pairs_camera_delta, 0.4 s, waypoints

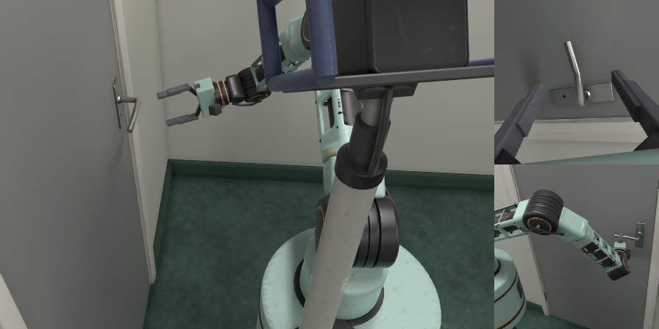R -203 -140 1438, -96 28 -5, -16 -68 -71, 80. Camera 1998, 5 -69 -72

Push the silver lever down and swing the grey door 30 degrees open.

position x=-41 y=+16 z=+0 rotation rx=+3.0 ry=+0.6 rz=+0.3 grip=-24
